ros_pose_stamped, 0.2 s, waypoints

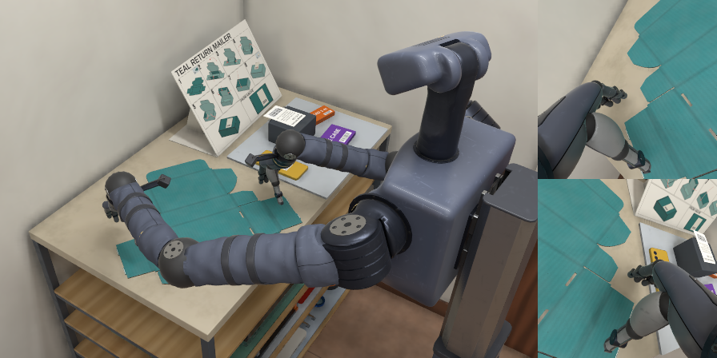R 534 -138 886, -11 5 -99, 88 -45 -12, 96, tips 15 -12 123, 21 106 124, 4 106 125, -13 107 122, -28 104 102. L 712 213 895, -11 5 -99, -89 45 12, 96, tips 15 12 123, 21 -106 124, 4 -106 125, -13 -107 122, -28 -104 102. Base. Camera -254 873 1980, 48 -61 -64, -78 -62 0
right_pose: {position: {x: 0.5336, y: -0.1383, z: 0.8857}, orientation: {x: -0.851, y: -0.521, z: 0.035, w: 0.050}}
right_gripper: {position: 0.0960}
right_thumb: {thumb_x: 0.0150, thumb_y: -0.0121, thumb_z: 0.1230}
right_index: {index_x: 0.0211, index_y: 0.1057, index_z: 0.1242}
right_middle: {middle_x: 0.0040, middle_y: 0.1063, middle_z: 0.1253}
right_ring: {ring_x: -0.0125, ring_y: 0.1067, ring_z: 0.1216}
right_little: {little_x: -0.0281, little_y: 0.1044, little_z: 0.1022}
left_pose: {position: {x: 0.7120, y: 0.2130, z: 0.8950}, orientation: {x: 0.522, y: -0.851, z: -0.050, w: 0.032}}
left_gripper: {position: 0.0960}
left_thumb: {thumb_x: 0.0151, thumb_y: 0.0120, thumb_z: 0.1231}
left_index: {index_x: 0.0211, index_y: -0.1057, index_z: 0.1242}
left_middle: {middle_x: 0.0040, middle_y: -0.1062, middle_z: 0.1253}
left_ring: {ring_x: -0.0125, ring_y: -0.1069, ring_z: 0.1216}
left_little: {little_x: -0.0281, little_y: -0.1044, little_z: 0.1022}
base: {forward: 0.0000, left: 0.0000, turn_left: 0.000}

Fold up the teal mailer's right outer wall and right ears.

right_pose: {position: {x: 0.5332, y: -0.1388, z: 0.8859}, orientation: {x: -0.851, y: -0.521, z: 0.035, w: 0.050}}
right_thumb: {thumb_x: 0.0149, thumb_y: -0.0120, thumb_z: 0.1231}
right_index: {index_x: 0.0211, index_y: 0.1056, index_z: 0.1243}
right_ring: {ring_x: -0.0126, ring_y: 0.1067, ring_z: 0.1216}
left_pose: {position: {x: 0.7129, y: 0.2123, z: 0.8878}, orientation: {x: 0.521, y: -0.852, z: -0.051, w: 0.029}}
base: {forward: 0.0001, left: 0.0000, turn_left: 0.000}
